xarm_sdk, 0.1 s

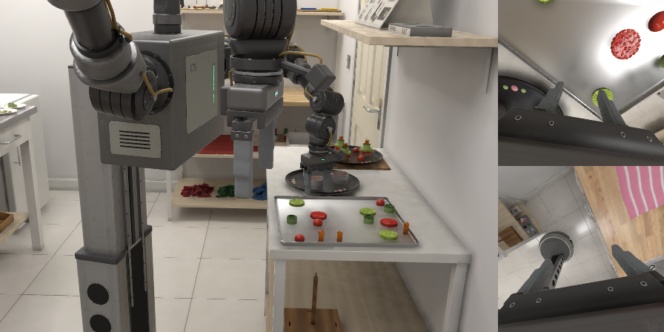R 386 -507 1302, 0 0 -100, 0 -100 0, 110. L 358 459 935, 0 0 -100, -70 -71 0, 63. Base. Camera 541 -1146 1521, -24 92 -30, 97 25 2
right.set_servo_cartesian([386.4, -507.2, 1302.0, 180.0, 0.0, 0.0])
right.set_gripper_position(850)
left.set_servo_cartesian([357.6, 458.8, 935.3, -179.9, 0.1, -44.4])
left.set_gripper_position(488)
base.move(0.0, 0.0, 0.0)

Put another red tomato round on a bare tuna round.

right.set_servo_cartesian([386.3, -507.3, 1301.9, 180.0, 0.0, 0.0])
left.set_servo_cartesian([369.4, 400.0, 929.2, -180.1, -0.1, -44.5])
